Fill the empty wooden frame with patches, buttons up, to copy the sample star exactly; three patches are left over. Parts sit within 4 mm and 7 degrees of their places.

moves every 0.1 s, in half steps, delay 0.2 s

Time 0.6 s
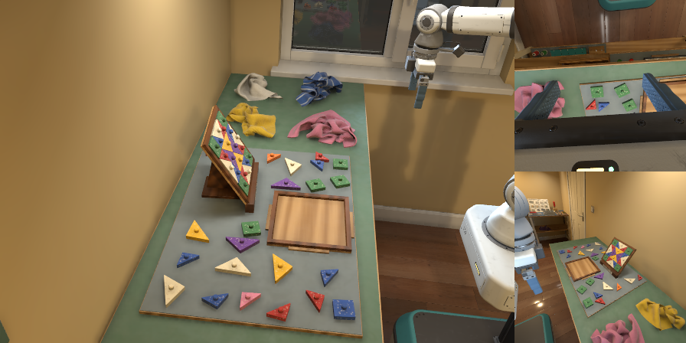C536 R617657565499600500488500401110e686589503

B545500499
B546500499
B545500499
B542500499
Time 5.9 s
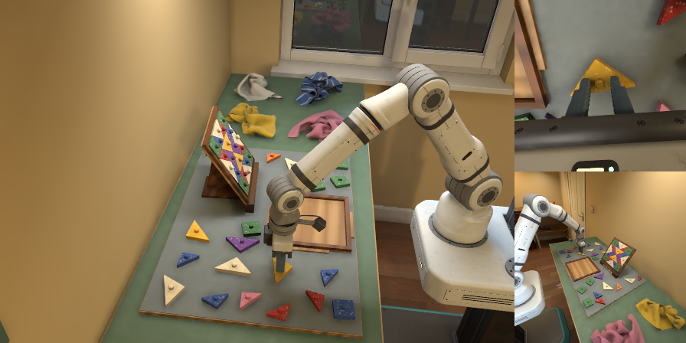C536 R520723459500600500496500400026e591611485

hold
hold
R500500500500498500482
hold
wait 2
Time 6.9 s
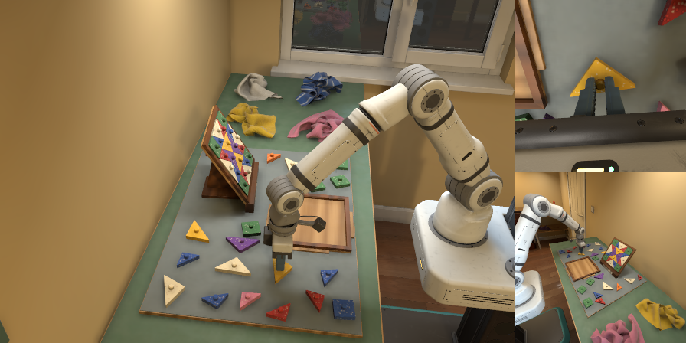C536 R520724459500600500497500400012e591612485

R504446511500502500500
R510448531500504500500
R518460554500506500500
R524474574500508500500
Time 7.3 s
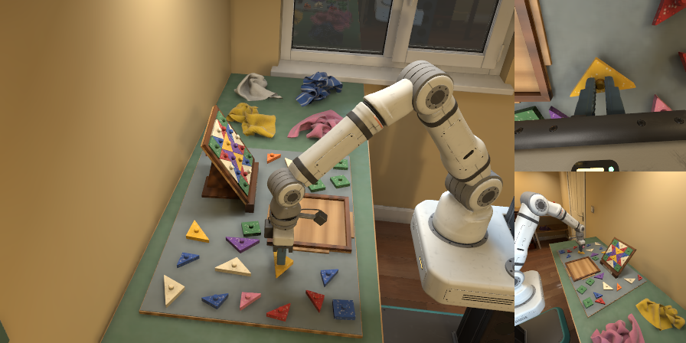C536 R520717460500600500496500400012e594609486

R528486587500508500500
R530494596500508500500
R532498598500510498500
R532500598500510498500
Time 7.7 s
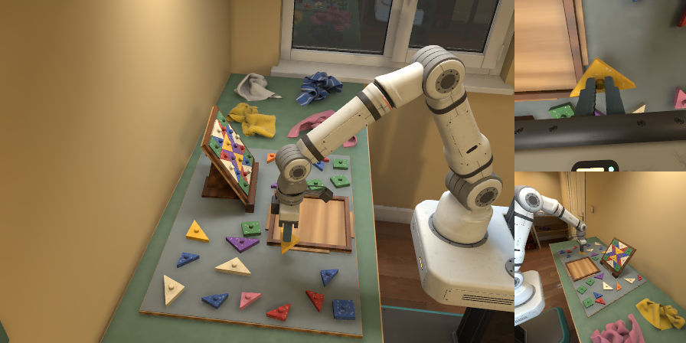C536 R525711474500600500491500400012e601603494

R531504594502510500500
R528508585502508500500
R523516568500506500500
R515524548500504498500
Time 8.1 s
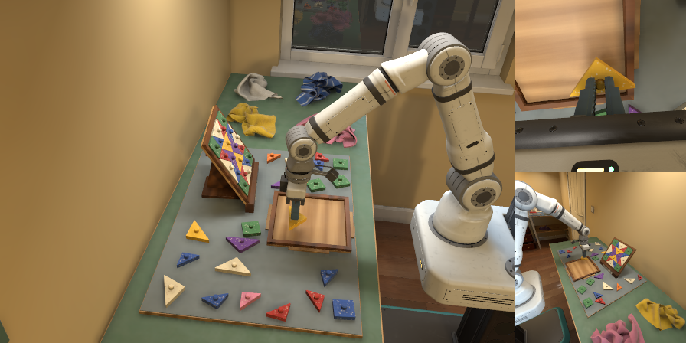C536 R531711496500600500484500401012e607599503

R509520528502504498500
R504510513502502500500
hold
R500500500
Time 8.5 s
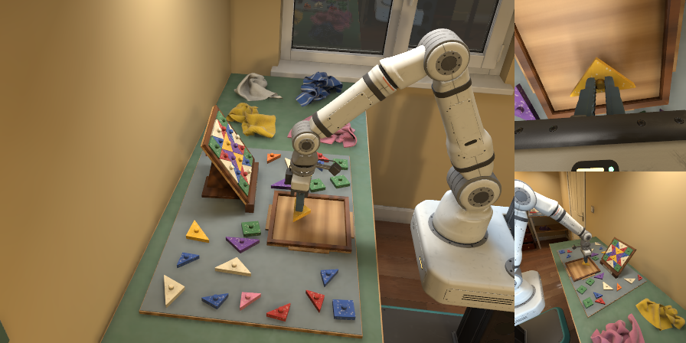C536 R534715507501600500480500402012e607599507

hold
hold
hold
R498512500
R498524498500498500500
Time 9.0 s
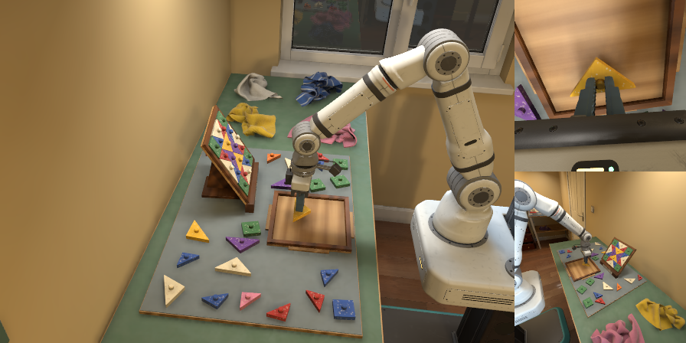C536 R535716507500600500480500402012e607599507

R498528498
R500524500
R500516500
R500510500
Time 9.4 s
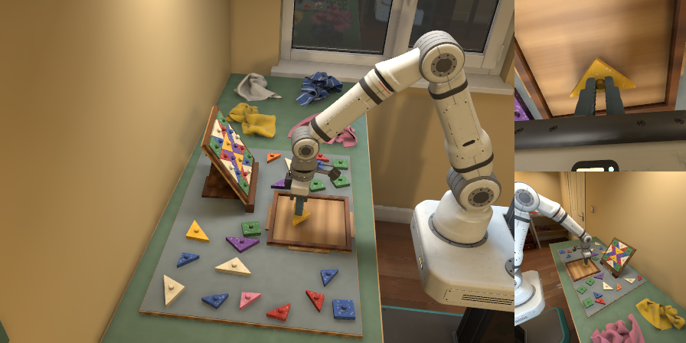C536 R534720507500600500481500402012e604600507

R500506500
R500502500
hold
hold
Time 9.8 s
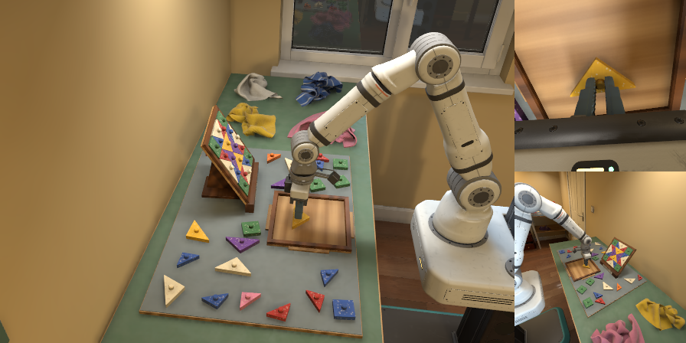C536 R534722507500600500481500402012e603601507

R500502500500500500514
hold
hold
hold
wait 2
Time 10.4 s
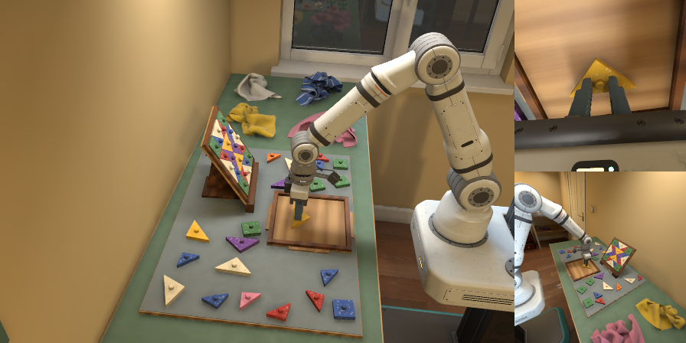C536 R534722507500600500481500402025e603601507

R500490500
R500472500
R500462512
R495462534
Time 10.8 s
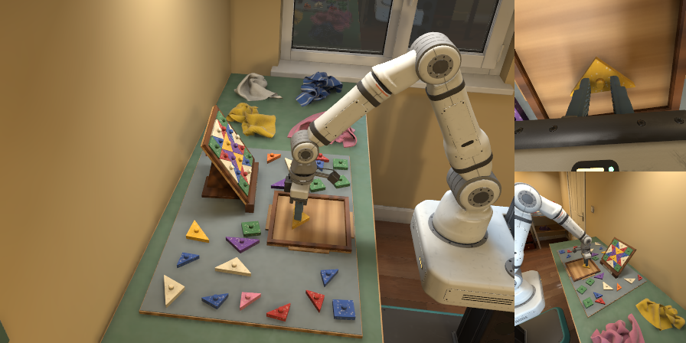C536 R534722507500600500481500402026e603601507

R490470559
R486482581
R485492595500502500500
R484498603
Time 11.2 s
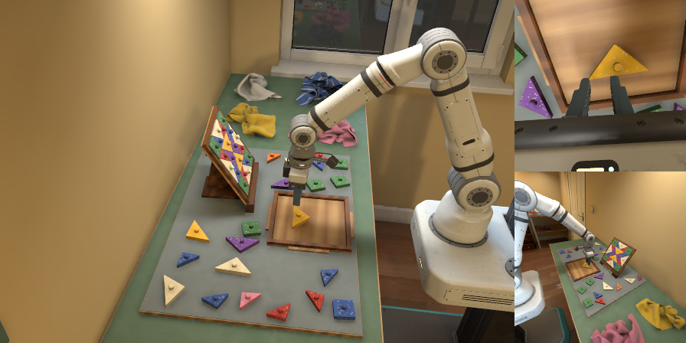C536 R533714516500600500481500402026e607599509

R484502601
R484508593
R487514575500502500500
R492520553
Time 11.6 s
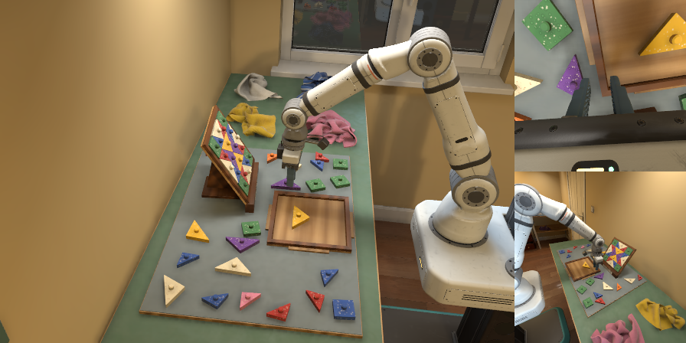C536 R529714537500600500480500402026e603602518

R496518532
R497510514502500500500
hold
hold
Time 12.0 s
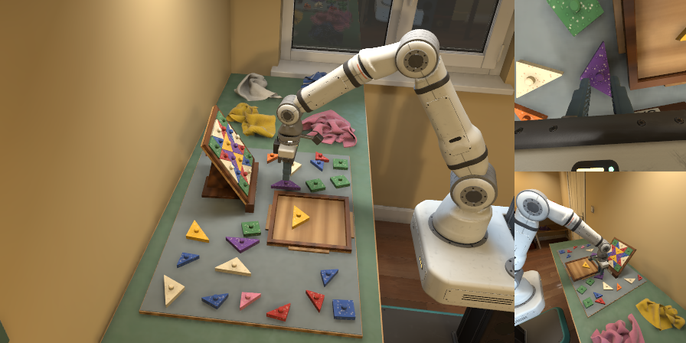C536 R527717547500600499479499402026e599605524

R500516498
R498532500
R498532500
R500520500
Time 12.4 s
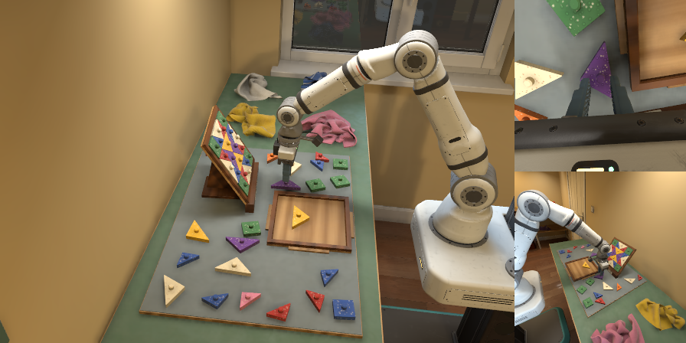C536 R527720547500600500479500402026e598606524

R502510500
hold
hold
hold
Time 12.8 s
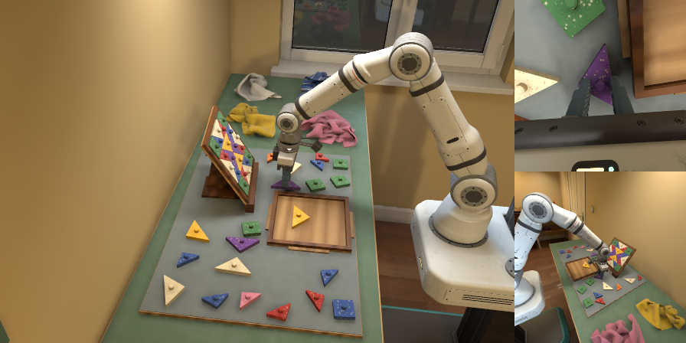C536 R527724548500600500479500402026e596608525

R500498500500500500482
hold
hold
hold
hold
